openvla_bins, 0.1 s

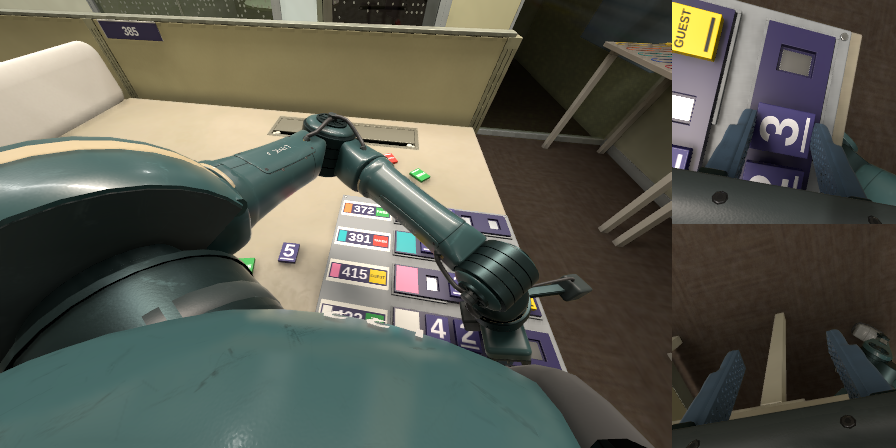R 570 143 337, 1 65 76, -18 75 -64, 72. L 270 190 395, 45 64 62, -18 74 -64, 48. Base. Head 42 49. Camera 458, 0 -65 -76

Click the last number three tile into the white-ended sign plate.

128 128 128 128 128 128 166 129 123 121 128 131 126 87 128 128 128 128 128
